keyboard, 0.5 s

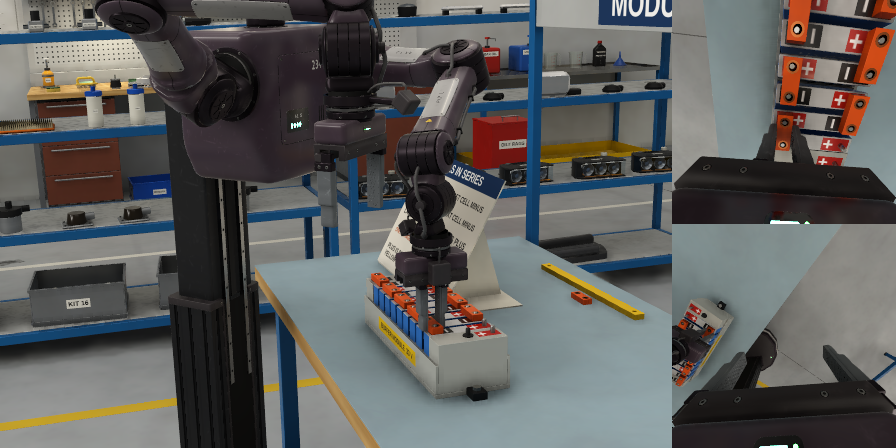R 14 273 1181, 0 100 0, -52 0 -85, 110. L 142 532 1436, 0 100 0, 96 0 29, 19. Base. Camera 638, -1 24 97, 100 3 0

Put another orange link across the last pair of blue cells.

L> z12
